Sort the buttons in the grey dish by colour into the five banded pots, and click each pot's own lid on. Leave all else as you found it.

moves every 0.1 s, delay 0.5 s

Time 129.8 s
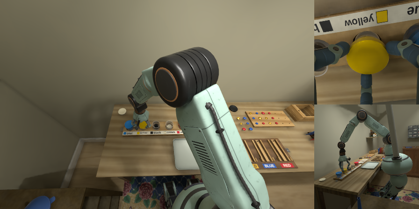C552 R477668342500600500421500562055t500465646i532520646m470517646e513538299

R510481502500501500500t500500501
R521477505500502500500
R537482508500503500500
R550489512500505500500
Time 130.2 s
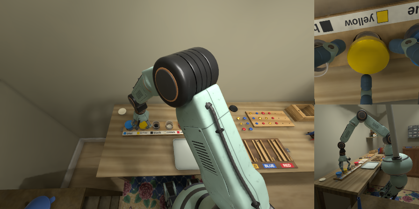C552 R477667342500600500421500562067t500459646i537522646m464520646e513538299

R558495515500506499500
R562499515500505499500
R562501515500505499500
R562500515500506499500
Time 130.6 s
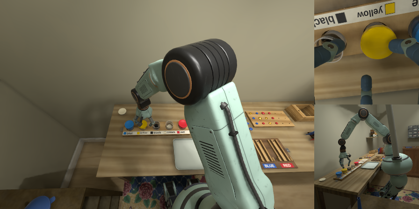C552 R484659344499600500422499563067t500458647i536521646m464520646e518533296

R562500515500506499500
R562500515500505500500
R563500515500505500500
R563501515500506499500
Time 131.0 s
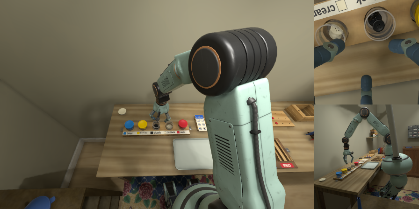C552 R509657350499600500428499569067t500458647i536521646m464520646e530529297

R562501515500506499500
R562500515500506499500
R562500515500506499500
R562500515500506499500
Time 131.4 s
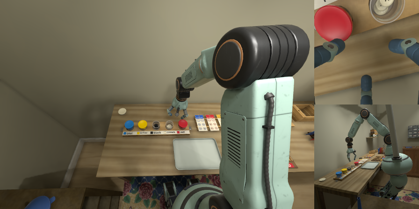C552 R532657356499600500433499574067t500458647i536521646m464520646e542528300

R562500515500505499500
R562500515500505499500
R561501515500506499500
R562500515501506499500
